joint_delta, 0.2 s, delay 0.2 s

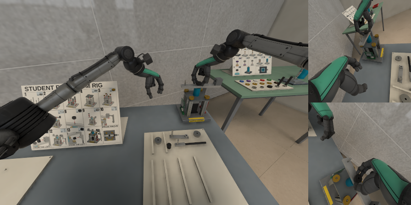R joints 119 27 -98 46 114 -64 -22, 732 -168 980, -1 1 -100, 78 63 -1, 25, tips 15 27 125, 24 67 125, 6 66 126, -10 40 66, -21 39 59. L joints 96 31 -64 77 84 -72 8, 643 57 955, -11 -15 -98, -79 61 0, 47, tips 15 -16 124, 23 -78 125, 7 -78 125, -10 -40 66, -21 -39 60. Torso joints 153. Base. Head 6 21. Camera 203 10 1209, 81 10 -57, 10 -99 -3

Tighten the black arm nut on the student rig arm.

R502503498506498502507480t503526491i498487496m499486495r500501498l500500498 L500500500501500500500499t500499500i500500500m500500500r500500500l501500500 B500500500
